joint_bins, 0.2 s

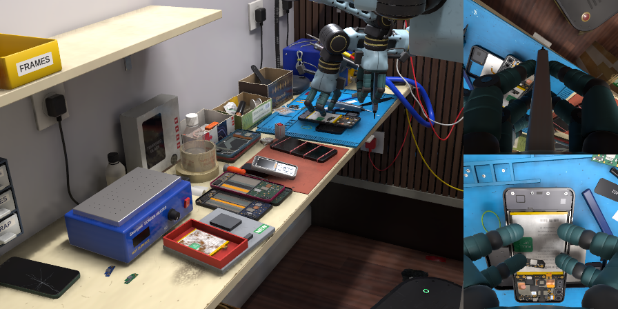R joints 34 13 -58 90 28 -91 133, 453 -17 24, 17 4 -98, 24 -97 0, 30, tips 19 -23 109, 19 23 109, -19 23 109, -19 -23 110. L joints 95 2 -115 110 -98 69 -113, 311 -37 97, 8 5 -100, -75 66 -2, 7, tips 18 13 131, 19 -10 131, -19 -5 130, -19 5 130. Torso joints 691. Base. Camera -528 1255 645, 66 -62 -42, -70 -71 -5

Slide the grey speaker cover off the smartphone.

133 123 130 118 131 127 124 82 128 126 129 128 130 129 128 129 129 128 127 130 128 128 128 128 128 128 128 0 128 128 128 128 128 128 128 128 128 128 128 128 128 128 128 128
